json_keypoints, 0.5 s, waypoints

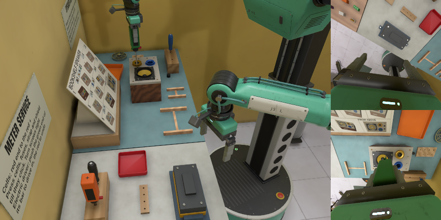R 492 -480 334, 1 0 -100, -17 -99 -1, 42. L 549 290 334, 0 0 -100, 0 -100 0, 110. Base. Camera 938 737 963, -34 -68 -65, -89 46 -1
{"right": {"points": [491.8, -480.4, 453.6, 497.6, -449.4, 333.8, 487.3, -510.3, 333.5]}, "left": {"points": [549.7, 289.8, 453.7, 549.5, 224.7, 333.7, 549.4, 354.7, 333.6]}, "base": [0.0, 0.0, 0.000]}

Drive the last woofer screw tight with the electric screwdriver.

{"right": {"points": [480.5, -511.0, 433.2, 485.3, -485.0, 313.4, 476.7, -536.1, 313.1]}, "left": {"points": [550.2, 289.7, 453.4, 549.9, 224.5, 333.5, 549.9, 354.5, 333.3]}, "base": [-0.1, 0.1, 0.000]}
